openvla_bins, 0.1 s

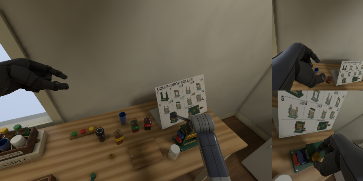R 274 213 662, 0 78 62, 45 -55 70, 7, tips 10 34 122, 16 67 124, 7 45 62, -10 42 56, -22 42 51. L -191 -25 321, 72 21 66, 47 55 -69, 19, tips 15 -23 124, 15 -70 126, 6 -44 74, -10 -40 66, -21 -39 59. Base. Camera 754, 0 -78 -63

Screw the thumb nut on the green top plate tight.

128 128 128 128 128 128 0 128 128 128 128 128 128 128 128 128 128 128 128 128 128 128 128 128 128 128 128 128 49 128 128 128 128 128 128 128 128 128 128 128 128 128 128 128 128 128 128
